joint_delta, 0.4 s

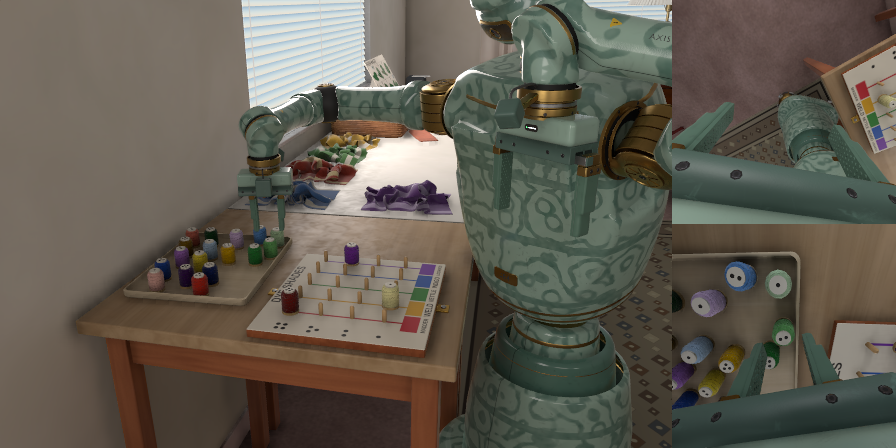R joints 99 72 -86 110 -128 109 -56, 484 -376 81, -1 -1 -100, -86 52 0, 42. L joints 149 62 -104 123 163 -124 105, 406 271 276, 0 0 -100, 0 -100 0, 110. Torso joints 188. Base. Camera 968 746 524, -47 -81 -35, -86 51 -3

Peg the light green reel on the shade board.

R477508505503507462515500 L500499500500500500501500 B500500500
